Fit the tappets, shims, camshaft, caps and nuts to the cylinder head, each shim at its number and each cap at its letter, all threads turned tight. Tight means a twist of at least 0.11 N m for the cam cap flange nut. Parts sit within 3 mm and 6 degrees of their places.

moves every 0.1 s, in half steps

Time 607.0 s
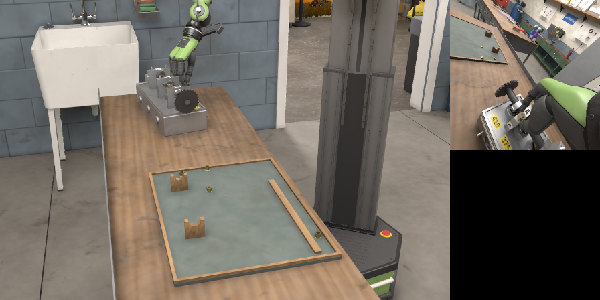C526 R463635669499600499440498420006t507532624i524560626m507545569r489542562e487528731

Rt499507499i502493499
Rt505508499i497491498
Rt508509499i495491498
Rt507505500i496495499
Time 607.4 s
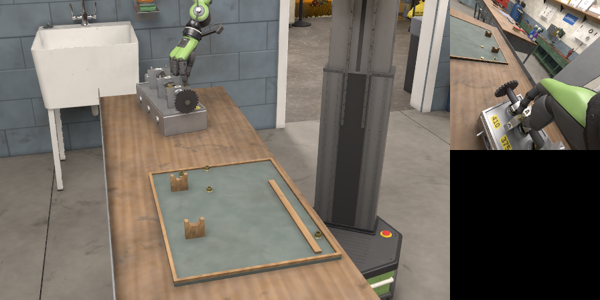C526 R463635669499600499439498420000t506539623i526553625m507545569r489542562e487528731

hold
Rt508504499i497496498
Ri497496497
Rt509504498i496495497
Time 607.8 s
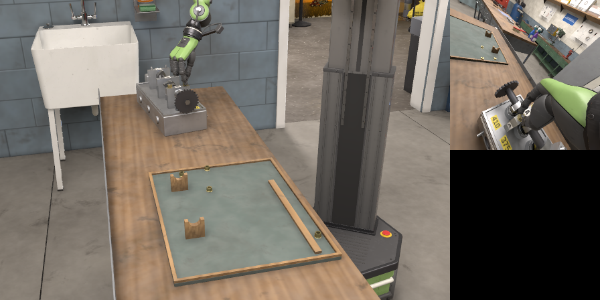C526 R464635669499600499440498420000t507538624i523554626m507545569r489542562e487528731

Rt509505498
Rt509506498i496494498
Rt509506498
Rt509507498
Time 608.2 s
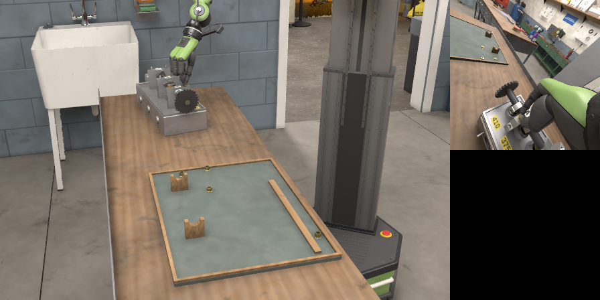C526 R464635668499600498440498420000t510537623i518556625m507545569r489542562e487528731

Rt506497500i498503500
Rt503491502i498508501
Rt501490501i498509501
Rt498491502i502507501
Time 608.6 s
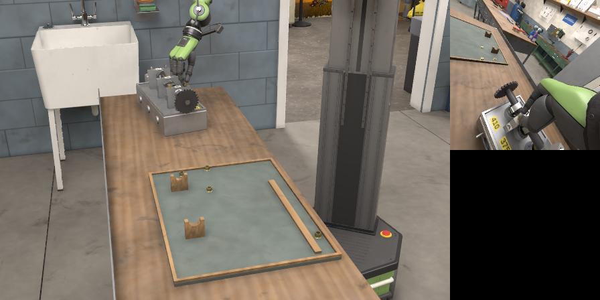C526 R463635668499600498440498420000t515539622i516558625m507545569r489542562e487527731

Rt492493502i507501500
Rt489499501i511497500
Rt490505500i510494500
Rt496507500i505494500
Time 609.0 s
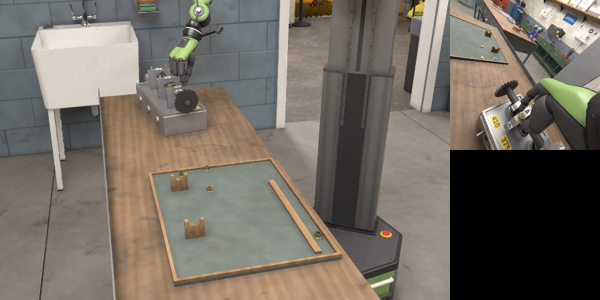C526 R463635669499600499439498420004t506533624i526559625m507545569r489542562e487528731

Rt502508500i498492499
Rt507509499i495491498
Rt508506499i495493498
hold
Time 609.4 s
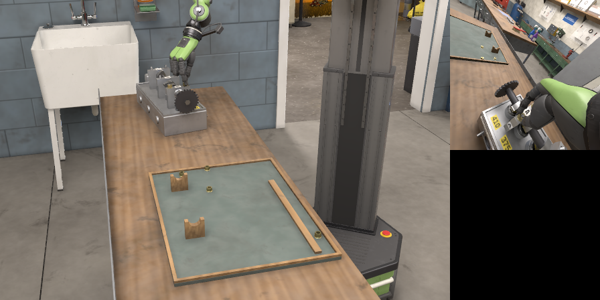C526 R464635669499600499439498420000t507539624i524554626m507545569r489542562e487528731

Rt507504499i497495498
Ri497495498
Rt508505498i496495497
Rt509505498i496495497
Rt509505498i496494497
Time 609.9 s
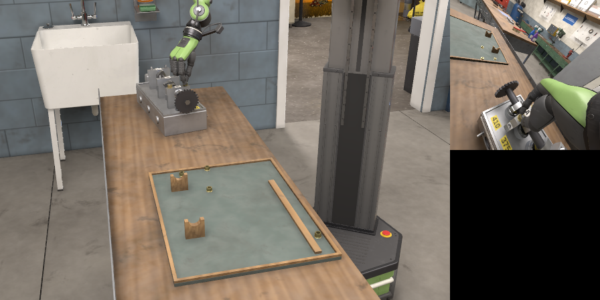C526 R464635669499600499440498420000t509538623i520555625m507545569r489542562e487528731

Rt510506498i497494498
hold
Rt504494501i498504501
Rt503492501i498507501
Rt503490501i498510501
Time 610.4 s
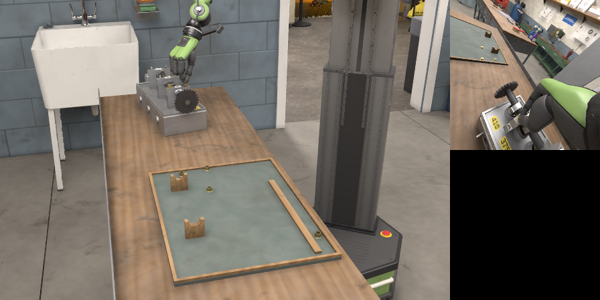C526 R463634668499600498440498420000t514539622i517553624m507545569r489542562e487527731

Rt500491501i500509501
Rt494493502i505503501
Rt489501501i510498500
Rt489505500i511495500
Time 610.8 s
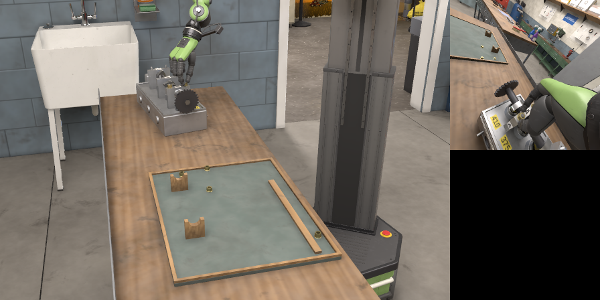C526 R463635669499600499439498420008t513531623i519562625m507545569r489542562e487528731

Rt494507500i507494500
Rt500507500i501493499
Rt505508499i496491498
Rt507508499i495491498
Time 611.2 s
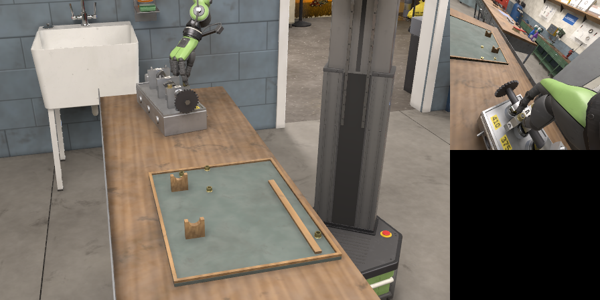C526 R463635669499600499439498420000t506538624i526554625m507545569r489542562e487528731

Rt507505499i496495498
Rt507504499
Rt507504499i496496498
Rt508504499
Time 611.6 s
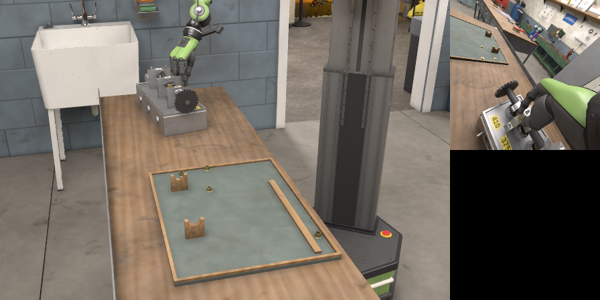C526 R464635669499600499440498420000t508538624i523554625m507545569r489542562e487528731

Ri496495498
Rt509505498i496495497
Rt509505498
Rt509506498i497494498
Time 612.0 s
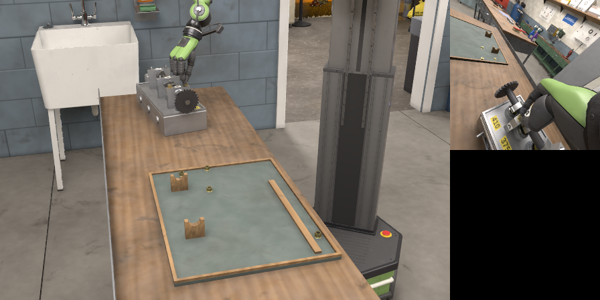C526 R464635668499600498440498420000t510538623i519554624m507545569r489542562e487528731

Ri499496499
Rt503493501i498506501
Rt503490501i498509501
Ri499510501
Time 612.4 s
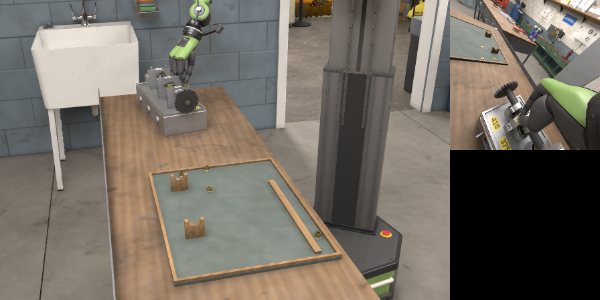C526 R463635668499600498440498420000t514539622i516555624m507545569r489542562e487528731

Rt498491502i503507502
Rt492495502i508500501
Rt488503500i511496500
Rt491506500i509494499
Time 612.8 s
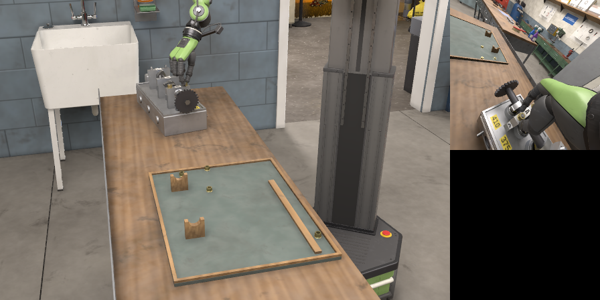C526 R463635669499600499439498420006t508532624i523560626m507545569r489542562e487528731

Rt497507500i503494499
Rt503508500i497492499
Rt507509499i495491498
Rt508505500i496494499
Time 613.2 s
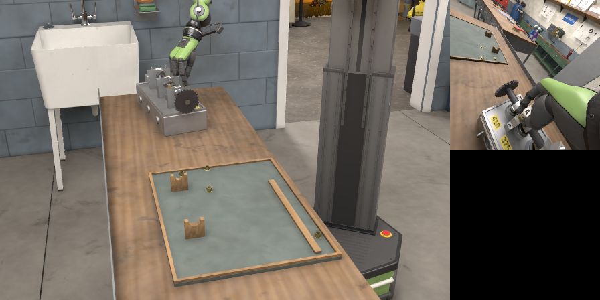C526 R464635669499600499439498420000t506539624i525554625m507545569r489542562e487528731

Rt507504499i497495498
Rt507504499i497495498
Rt508504498i497495497
Ri496495497
Rt509505498i496495498
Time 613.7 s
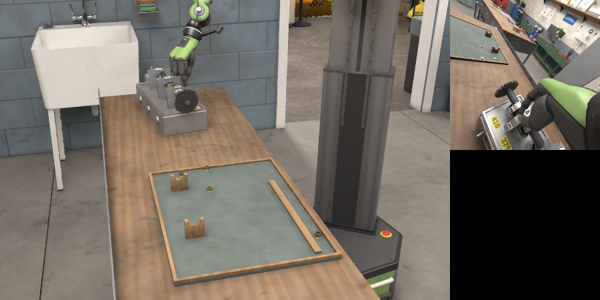C526 R464635669499600499440498420000t508538624i522555625m507545569r489542562e487528731

Ri496495498
Rt509506498
hold
Rt503494501i498505501
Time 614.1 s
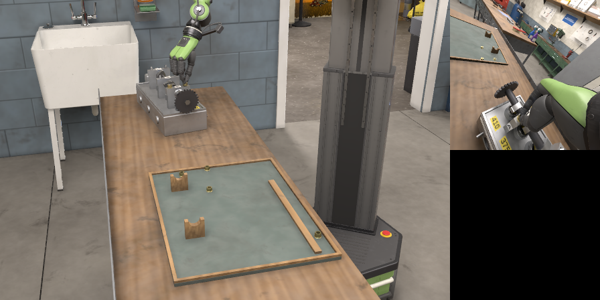C526 R464635668499600498440498420000t513540622i518553624m507545569r489542562e487527731

Rt503491501i498508501
Rt503490501i498509501
Rt499491502i501508501
Rt493495501i506502500
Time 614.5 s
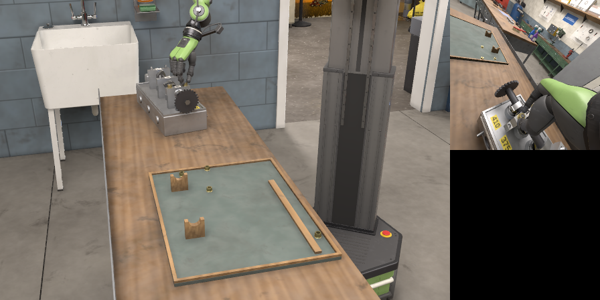C526 R463635669499600499440498420008t515531623i517562625m507545569r489542562e487528731

Rt489502500i510497500
Rt489506500i510495500
Rt494507500i505494500
Rt501508500i500493499
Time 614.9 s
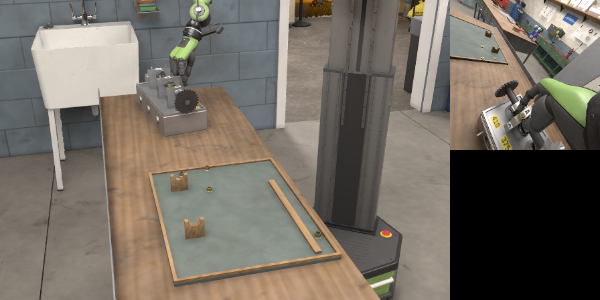C526 R464635669499600499439498420000t504536624i527557625m507545569r489542562e487528731

Rt507509499i496491498
Rt508508499i496491498
Rt507504500i496495499
Rt507504499
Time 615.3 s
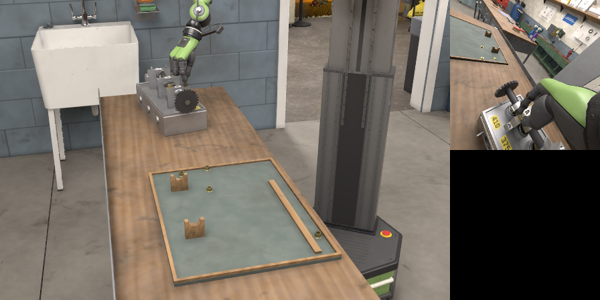C526 R464635669499600499439498420000t507539624i524554626m507545569r489542562e487528731

Rt507504499i496495498
Rt508504498i496495497
Rt508505498i496495497
Rt509505498
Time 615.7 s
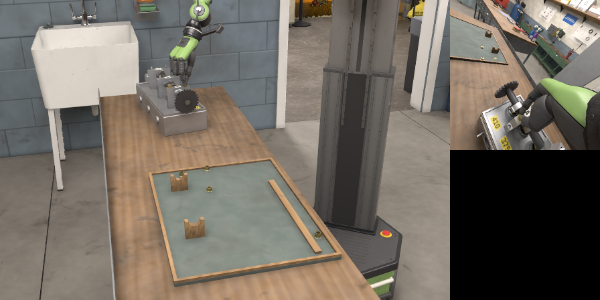C526 R464635668499600498440498420000t510539623i519553624m507545569r489542562e487528731

Rt509505498i497495498
hold
Rt506503499
Rt503493501i498507501
Rt503490501i498510501
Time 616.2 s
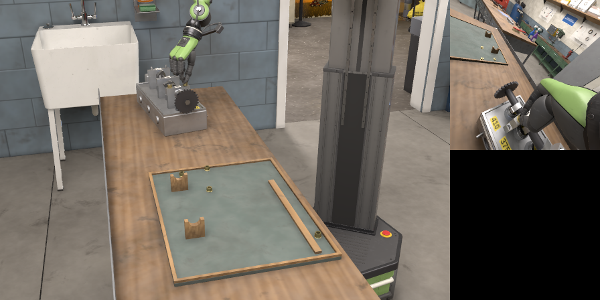C526 R463634668499600498440498420000t514539622i517553624m507545569r489542562e487527731

Rt501490502i499510502
Rt496492502i504506501
Rt490499501i509499500
Rt489505500i511495500
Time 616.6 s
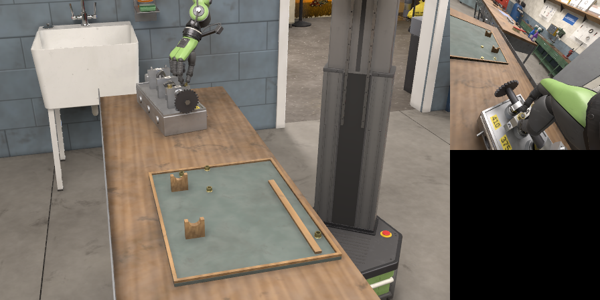C526 R463635669499600499439498420008t511530624i520562625m507545569r489542562e487528731

Rt492507500i508494500
Rt499508500i502493500
Rt505508499i497492498
Rt508509499i495491498
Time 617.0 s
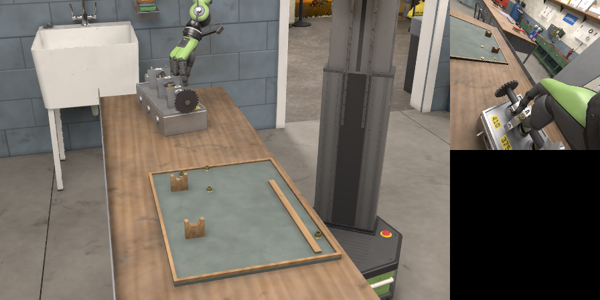C526 R464635669499600499439498420000t505538624i526554625m507545569r489542562e487528731

Rt508505499i496494498
hold
Rt507504499i497495498
Rt507504499i496495498
